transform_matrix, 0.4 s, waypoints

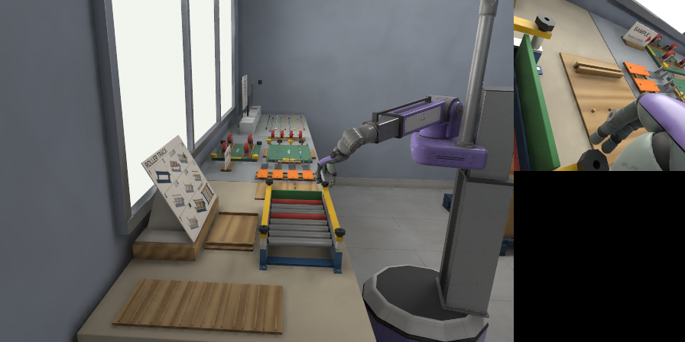R 492 426 127, 0 0 -100, 83 -56 0, 44, tips 15 18 122, 24 77 123, 7 77 122, -8 30 76, -18 31 68. Base. Camera 291 1942 633, 30 -91 -29, -95 -32 1
matrix: 0.562 0.827 -0.003 0.492 0.827 -0.562 0.002 0.426 0.000 -0.003 -1.000 0.127; gripper: 0.044; thumb: 0.015 0.018 0.122; index: 0.024 0.077 0.123; middle: 0.007 0.077 0.122; ring: -0.008 0.030 0.076; little: -0.018 0.031 0.068
base: 0.000 0.000 0.000

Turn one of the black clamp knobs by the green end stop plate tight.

matrix: 0.321 0.947 -0.004 0.470 0.947 -0.321 -0.001 0.433 -0.002 -0.003 -1.000 0.178; gripper: 0.073; thumb: 0.015 0.002 0.122; index: 0.024 0.092 0.122; middle: 0.007 0.093 0.122; ring: -0.008 0.031 0.078; little: -0.018 0.031 0.069
base: 0.000 -0.001 0.000
